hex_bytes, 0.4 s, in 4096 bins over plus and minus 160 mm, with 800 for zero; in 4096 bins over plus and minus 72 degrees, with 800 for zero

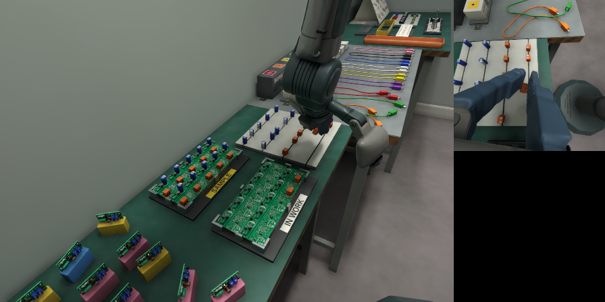R 211 360 564, 33 76 55, 66 24 -72, 9. Base. Camera 424, -5 59 81, 100 9 0

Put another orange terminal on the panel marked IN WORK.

6258B367F6356CFB34FEA800800800
